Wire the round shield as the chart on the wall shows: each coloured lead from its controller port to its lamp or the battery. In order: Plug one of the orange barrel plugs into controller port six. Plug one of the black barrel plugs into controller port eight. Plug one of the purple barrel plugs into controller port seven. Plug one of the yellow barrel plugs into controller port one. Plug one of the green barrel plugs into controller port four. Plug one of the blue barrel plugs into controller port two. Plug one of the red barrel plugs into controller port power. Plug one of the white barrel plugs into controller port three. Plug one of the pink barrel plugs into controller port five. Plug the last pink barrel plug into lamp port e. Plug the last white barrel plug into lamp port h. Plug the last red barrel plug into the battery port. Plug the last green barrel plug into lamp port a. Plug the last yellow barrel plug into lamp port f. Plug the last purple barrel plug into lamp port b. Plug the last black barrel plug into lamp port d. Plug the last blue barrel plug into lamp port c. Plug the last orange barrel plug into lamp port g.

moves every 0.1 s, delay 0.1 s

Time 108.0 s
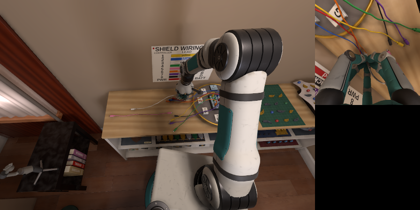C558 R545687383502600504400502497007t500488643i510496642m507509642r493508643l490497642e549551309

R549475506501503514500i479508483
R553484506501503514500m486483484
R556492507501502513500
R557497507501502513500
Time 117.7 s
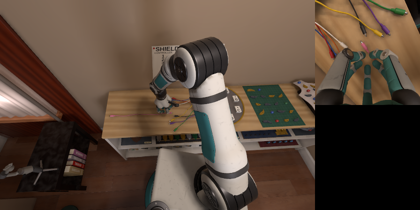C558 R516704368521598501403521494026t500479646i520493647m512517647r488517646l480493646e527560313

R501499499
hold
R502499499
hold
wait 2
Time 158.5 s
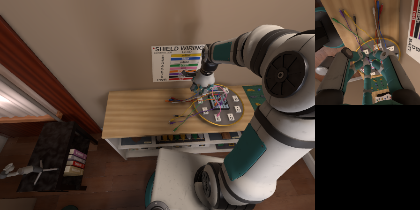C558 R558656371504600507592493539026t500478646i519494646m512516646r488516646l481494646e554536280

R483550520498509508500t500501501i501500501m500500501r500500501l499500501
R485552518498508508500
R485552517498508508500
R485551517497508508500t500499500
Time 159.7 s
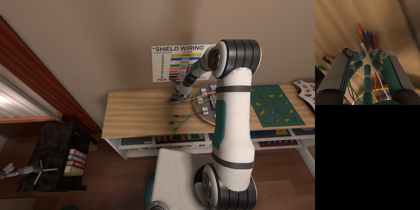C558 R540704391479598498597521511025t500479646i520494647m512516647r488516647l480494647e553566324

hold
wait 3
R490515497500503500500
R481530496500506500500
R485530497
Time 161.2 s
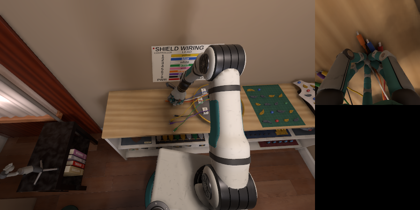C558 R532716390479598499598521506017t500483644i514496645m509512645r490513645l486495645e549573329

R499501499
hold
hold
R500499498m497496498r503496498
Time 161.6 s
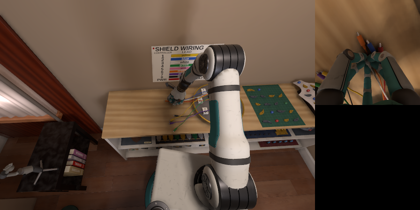C558 R532716390479598499598521506016t500483645i512496644m509512645r491513645l488496644e549573329

R500496498
R500489498t500502499i498501499l503501499
R500481498t500504498i497501498m496495497r504495497l504502498
R501471499t500504498i495502498m496495497r504495497l505502498
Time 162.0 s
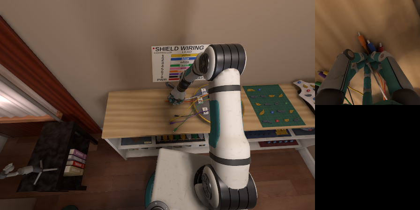C558 R532714389479598499598521506013t500484645i512496644m508511644r492511644l488496644e549572328

R501467499i494502497m495494497r504494497l506502497
R501477499t500504498i493503496m495494496r505494496l507503496
R500491499i492503495m495494495r505494495l508503495
Rt500504498i491503495m494494495r506494495l509504494
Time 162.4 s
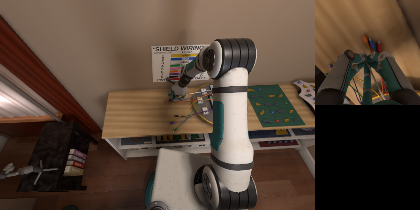C558 R532703390479598499598521506008t500486644i511496643m507509644r492509644l489496644e549565323

Rt500505497i490504494m493493494r507493494l510504493
Ri489504493m493492494r507492494l511504493
Rt500506497i488504492m492491493r508491493l512505492
R503497499500500499500t500506497i487504491m492490492r509490492l513505491
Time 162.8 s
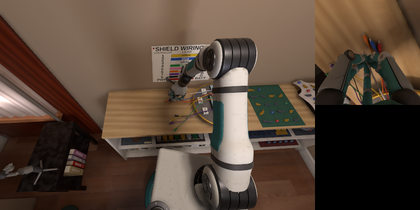C558 R532703390479598499598521506007t500487643i510496643m507509643r493509643l489496643e549565323

R514483503501500493500t500507496i486505490m491489491r509489491l514505490
R526467508501500487500i485505489m490489490r510489490l515505489
R532458510501500484500t500508495i484506489m490488490r510488490l516506489
R534456511501500483500t500509495i483506488m489487489r511487489l517506488
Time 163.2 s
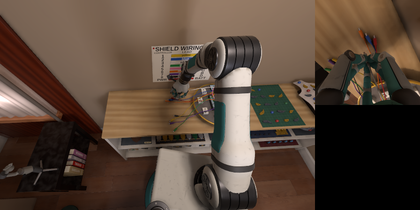C558 R538696391489599500599511506007t500488643i510496643m507508643r493508643l489496643e549561319

R534456511501500482500t500509494i482506487m489487488r511486488l518507487
R535458511501500482500t500510494i481506486m488486487r512486487l519507486
R539466513501500482500t500510493i480507485m487485486r513485486l520507485
R545475515500500481500t500511493i479507484m487484486r513484486l521507484
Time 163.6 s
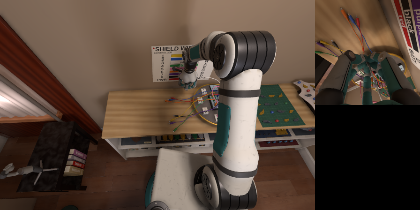C558 R553678396514599501599486506006t500488643i510496643m507508643r493508643l489496643e549555314

R550485516500499481500i478507483m486484485r514484485l522508483
R551492517501499482500t500512492i477508482m486483484r515483484l523508482
R548501515501500483500t500513492i477508481m485482483r515482483l524508481
R542510513501500485500t500513491i476508480m485482482r516482482l524509480
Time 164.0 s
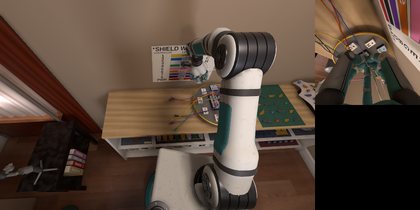C558 R573671403539592502592461507005t500488643i510496643m507508643r493508643l490496643e551558316

R528523508501500490500t500516489i475509480m484480480r516480480l525509480
R513533503i474509479m484479479r516479480l526509479
R504538500t500516489r517478479
R502536499m483478479
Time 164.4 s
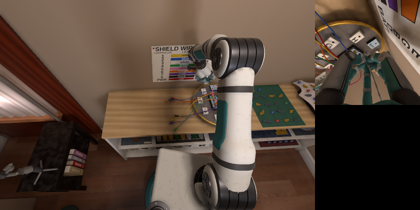C558 R586679408552586502585448506005t500489642i510496643m507508643r493508643l490496643e553566323

R501523499
hold
R500500498
hold
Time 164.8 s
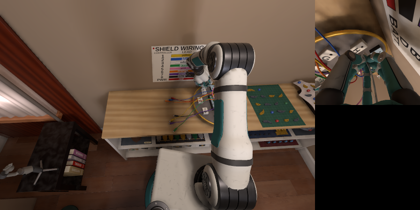C558 R586690408552585502585448506005t500489642i510496643m507507643r493507643l490496643e553571327

R501499499
hold
hold
R501498499
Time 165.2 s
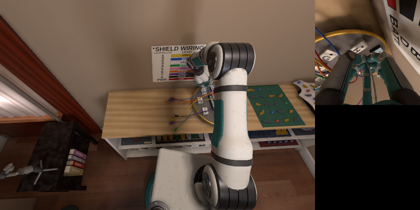C558 R586690408552585503585448506005t500489642i510496643m507507643r493507643l490496643e553571327

hold
hold
hold
R499505500
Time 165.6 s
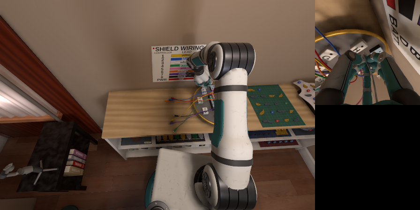C558 R586690408552585503585448506005t500489642i510496643m507507643r493507643l490496643e553571327

R498510500501499500500
R499510499
R501507499
R502507499
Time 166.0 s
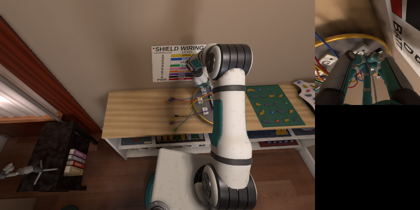C558 R585693408552585504585448506005t500489643i510496643m507507643r493507643l490496643e553573328

R502507499
R501507499
R501509499
R501509499
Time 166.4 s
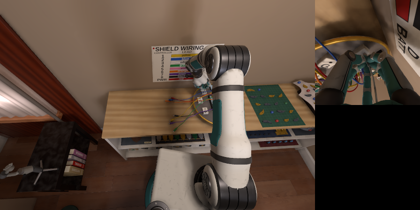C558 R586696409552585504585448506005t500489642i510496643m507507643r493508643l490496643e553574330

R502508498
hold
hold
R501504499
hold
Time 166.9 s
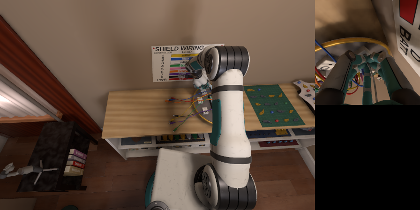C558 R586697409552585504585448506005t500489642i509496643m507507643r493508643l490497643e553575330

hold
R501501499t500512493i480507485m487483485r513483485l521507485
R501499499t500509495i483506489m489487489r511487489l517506489
Rt500505498i489504493m493492493r507492493l511504493
Rt500497501i501500499m500502499r500501499l500500499
Rt500491503i509498503m505508503r495508503l492498503
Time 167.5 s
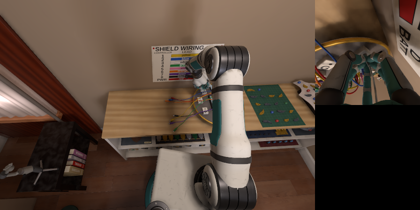C558 R586697408552585504585448507006t500488643i510496644m507508644r493508643l489496644e553575330

Rt500490503i510497503m506509503r495509503l490497503
Rt500491503i510497503m505509503r495509503l490497503
R500498498t500497502i505498502m503505502r497505502l495498502
R496497498t500498500i503499500m502503500l497499500
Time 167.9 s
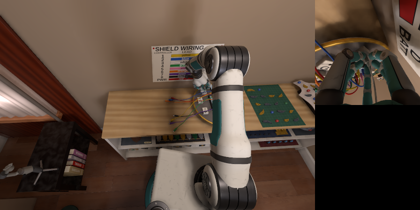C558 R586697408552585504585448506025t500479646i519494646m512516646r488516646l481494646e553575330

R489496498t500499500r499501500
R478495497t500497500i503499500m502502500r498502500l498499500
R469495497t500499500i502500500m501501500r499501500
R467495497t500498500i502499500m501502500r498502500l498499500
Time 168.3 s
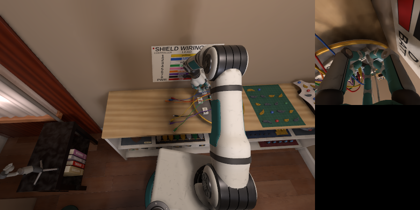C558 R580696408552585504585448506031t500477647i522493646m514519646r487519647l478493646e550574329

R471495497r499501500
R483497497
R495499498i501500500
hold
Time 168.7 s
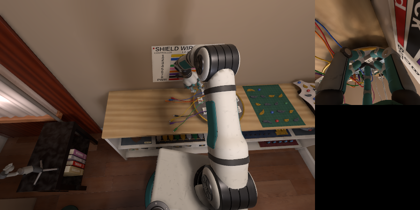C558 R569694407552585504585448506034t500475647i524492646m515520646r485520647l476492646e545573328

R501499499
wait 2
R500499499
R500499498
hold
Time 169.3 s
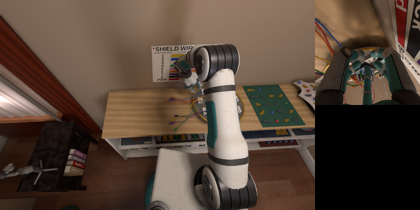C558 R568694407552585504585448506035t500475647i524492646m515521646r485520647l476492646e544573328

hold
hold
R501474499499500504500
R501448499499500509500
R502436499500500511500
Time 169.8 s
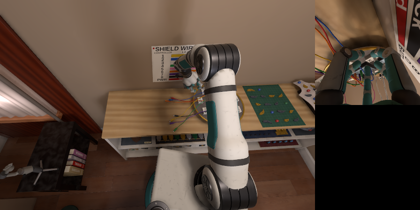C558 R568691406550586503586450507035t500475647i524492646m515521646r485520647l476492646e545571326

R502438498499501511500
R501439500499501511500
R501441500499500510500t500502500i499500500m499499500r501498500l501501500
R497455497500501509500t500502499i498501499m499498499r502498499l502501499
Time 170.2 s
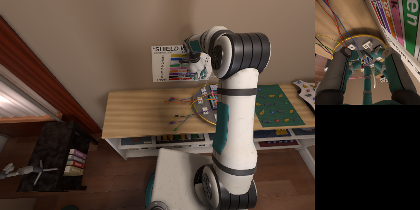C558 R568664407536593503593464507035t500475647i524492646m515521646r485520647l476492646e550557315

R492475495500503509500t500507497i491503496m495492496r506492496l509503496
R485503493501506509500t500503500i498501500m499498500r502498500l502501500
R480527492503508510500t500501499i498501499m499498499r502498499l502501499
R478544490503510511500t500508497i489503495m493491495r507490494l511504495
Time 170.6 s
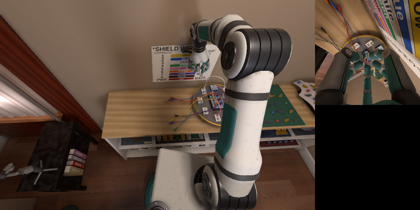C558 R564654405523597502597477502023t500480645i519494644m512516644r489515645l481494644e551552310

R478550490503512513500t500500501i500500501m500501501r499501501l500500501
R478552490503512513500t500503500i496501499m498497499r502496499l504501499
R478553490503512513500t500507497i490503495m494492495r506491495l510503495
R478553490503512514500t500497501i504499502m502503502r497504502l496498502
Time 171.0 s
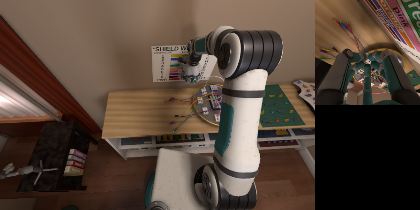C558 R553675402506600504599495485018t500482645i516495644m510514644r490513644l484495644e551555314

R478552490502512514500i506498504
R477549490501512513500m505507505
R478543490500511512500
R486525493501506508500l498500501
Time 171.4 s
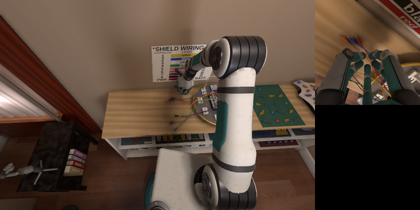C558 R542698398488599507594514467023t500480646i518494646m511516646r489515646l482494645e551563321

R496508497i501500500
hold
R501499499
R499502500
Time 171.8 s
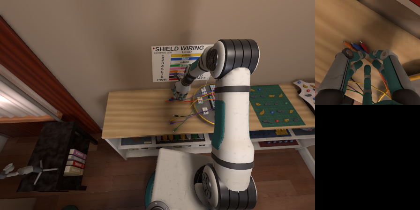C558 R538704396481598508591520463026t500479646i520494647m512517647r488517646l480494646e552566324

R492515503500499500500
R485528506
R489528504500499500500
R496519501
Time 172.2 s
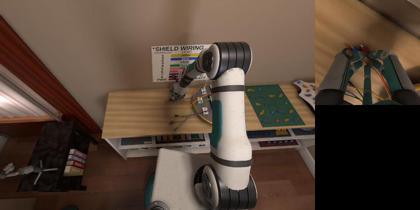C558 R535711398481598508591520463026t500479646i520494647m512517647r488517646l480494646e549571328

R496507501
R493503500t500500501i498500500m499498500r501500501l501500501
R493503500t500499501r501500500l499499501
R496503500t500502499i494502497m496495497r503496498l502500500
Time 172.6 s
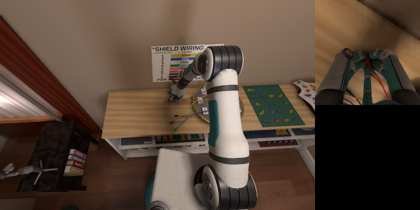C558 R532715400481598508591521464025t500480646i520494647m512517647r488517646l484496644e548575330

R497503500t500504498i493503497m495494497r504494497l502499500
R498501500t500504498m496495497
hold
hold
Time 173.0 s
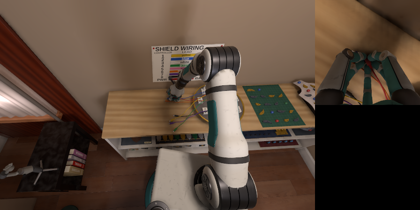C558 R531716400481598508591520464018t500482645i514496644m509514646r491513645l484496645e547576330

hold
R500498499t500504499i495501498m496493496r504495497l507501497
R500495499t500506498i493502496m494491495r505493495l509502495
R501488499t500507497i492502495m494490494r506492495l510502495
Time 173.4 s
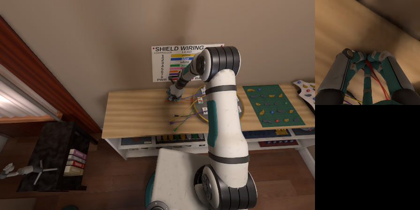C558 R530716400481598508591520464018t500482645i513496644m509514645r491513645l485496645e547576330

R501480499t500507497i492503495m494491494r507492495l508502495
R501470499t500506497i491503495m493492494r507493495l508503495
R501466499t500506497i490504494m493491494r507492494l509503494
R501477499t500506496i489504493m492491493r507492493l510504494
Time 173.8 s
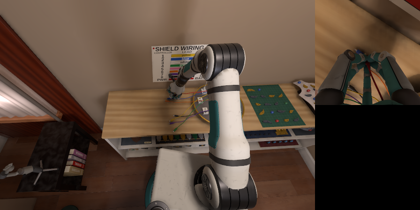C558 R531708400481598508591520464010t500486644i511496643m508509643r492510643l489496643e547571327

Rt500507496i489505492m492490492r508491492l511504493
Ri488505491m491489491r509490492l512504492
Rt500508495i487505491l513505491
Ri486505490m490488490r510489491l514505490
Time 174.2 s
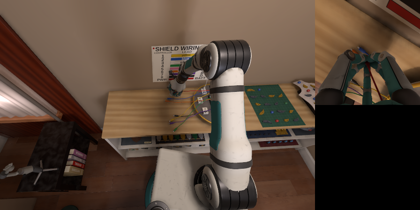C558 R531703400481598508591520464009t500487643i511496643m508509643r492509643l489496643e548567325

R507490500500497499500t500510494i485506490m490487489r510488490l515506490
R521474503502492496500i484506489m489486489r511487490
R532460506503489493500t500511494i483506488m488486488r511487489l517506489
R536456506502487492500t500511493i482507487m488485487r512486488l518507488
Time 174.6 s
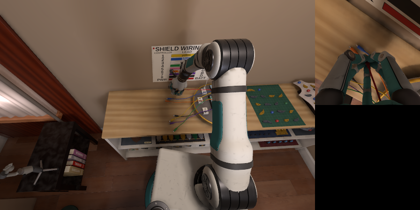C558 R535698401484598508593518469008t500487643i511496643m508509643r492509643l489496643e549565322

R536456507502487492500t500512492i481507486m487484486r512485487l518507486
R536457507501487492500i480507485m486483485r513484486l519507485
R537458507501487492500t500513491i479507484m486483484r513483485l520507484
R540461507501487492500i478508483m485482483r514483484l521508484
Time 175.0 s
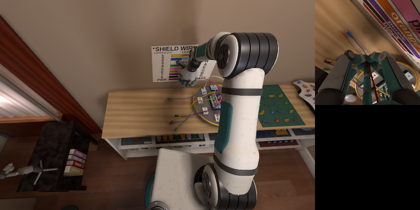C558 R550679404493599509599508488007t500488643i510496643m507508643r492509642l490496643e553557316

R544466508501487491500t500514490i477508482m485481482r514482483l522508482
R548473509500487491500t500515490i477508481m484481481r515482483
R550478510499487492500i476509480m484480480r515481482l523509481
R551481510499487492500t500516489i475509479m483479479r516480481l524509480
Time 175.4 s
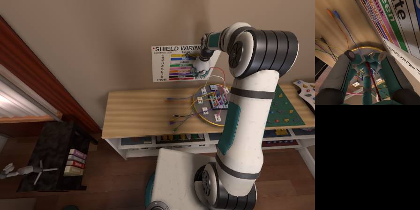C558 R569665408504599510600495508007t500488643i510496643m507508643r493509642l490496642e558554312

R552481510500487491500
R552480509500487491500
R549487508499488491500
R545501508500489489500
